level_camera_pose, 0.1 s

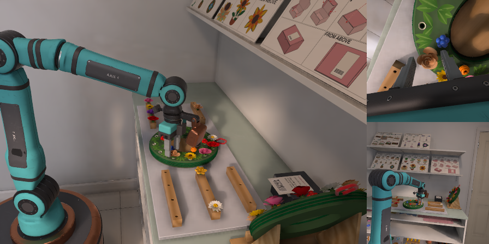R -15 586 911, 0 100 0, 51 0 86, 49. Base. Camera 1499, 2 46 89, 100 -4 0
R496646478500600500551500586049 B500500500

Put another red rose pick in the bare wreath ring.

R493642486500600500551500586066
